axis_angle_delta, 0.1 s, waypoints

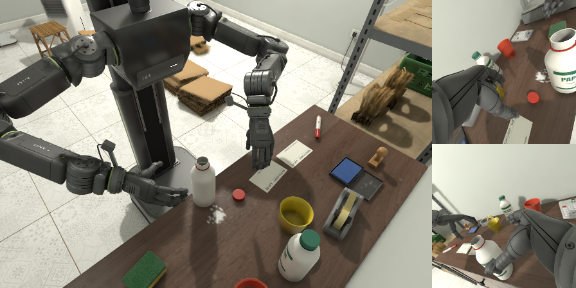R 504 -231 997, 2 92 -38, 100 -3 -1, 81, tips 13 -15 100, 17 96 100, 3 98 101, -10 98 97, -24 96 80. L 575 -10 967, -2 -9 -100, -84 55 -3, 66, tips 13 -1 105, 17 -80 106, 3 -78 105, -10 -79 102, -23 -80 90. Camera 862 -411 1536, -50 46 -73, 67 74 1

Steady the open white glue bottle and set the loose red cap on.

right position: 0.0 0.9 -2.9; rotation: -0.04 0.00 -1.00 1.4; thumb: 0.0 -0.3 -0.2; index: 0.0 0.1 -0.1; middle: 0.0 0.0 0.0; ring: 0.0 0.1 0.0; little: 0.0 0.0 0.0
left position: 0.2 -1.1 -4.5; rotation: 0.78 -0.27 -0.57 2.2; gripper: 5.8; thumb: 0.1 -1.1 0.0; index: 0.0 0.4 0.0; middle: 0.0 0.3 0.0; ring: 0.0 0.0 0.0; little: 0.0 -0.1 -0.1
